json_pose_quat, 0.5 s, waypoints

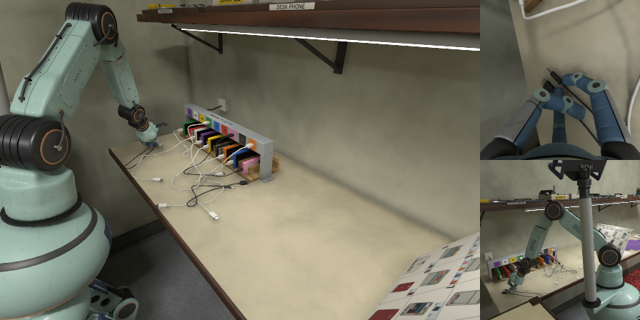R 415 423 16, 46 40 -79, -60 -52 -61, 23, tips 0 29 103, 13 5 146, -14 6 145. Base. Camera 1 -731 536, 55 69 -46, 79 -62 1
{"arm": {"position": [0.415, 0.423, 0.016], "rotation": [0.294, -0.862, 0.392, -0.132], "gripper": 0.023, "thumb": [0.000, 0.029, 0.103], "index": [0.013, 0.005, 0.146], "middle": [-0.014, 0.006, 0.145]}, "base": [0.000, 0.000, 0.000]}

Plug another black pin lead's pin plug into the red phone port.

{"arm": {"position": [0.416, 0.423, 0.010], "rotation": [0.292, -0.863, 0.392, -0.131], "gripper": 0.010, "thumb": [0.000, 0.030, 0.103], "index": [-0.009, -0.005, 0.134], "middle": [0.007, -0.005, 0.134]}}
